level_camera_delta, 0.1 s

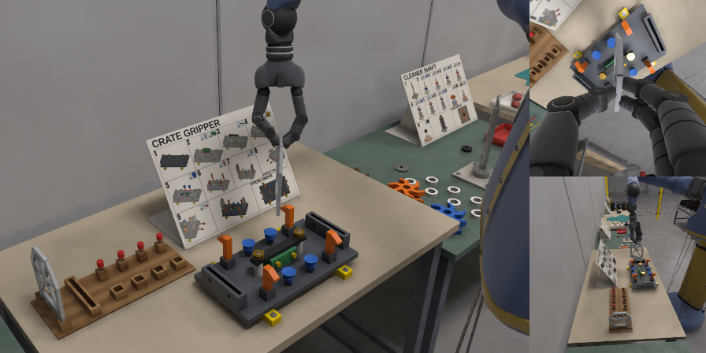R 43 575 1168, 3 98 -22, 100 -3 3, 2, tips 0 -12 176, 15 12 177, -15 12 178. Base. Camera 919, 1 50 86, 100 -1 0

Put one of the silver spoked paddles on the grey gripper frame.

R558496522500463498498t500523488i500481491m500480491
